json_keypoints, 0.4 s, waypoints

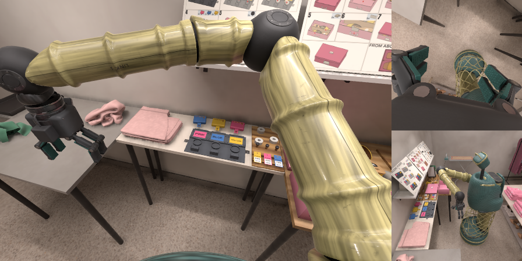R 419 346 290, 0 1 -100, -1 -100 -1, 112. Base. Camera 135 5 633, 76 5 -65, 6 -100 0
{"arm": {"points": [419.0, 344.4, 409.7, 419.7, 411.7, 290.4, 418.3, 279.8, 288.9]}, "base": [0.0, 0.0, 0.000]}

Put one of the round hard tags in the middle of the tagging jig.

{"arm": {"points": [507.8, 228.9, 417.5, 513.4, 298.3, 299.6, 507.1, 166.6, 295.6]}}
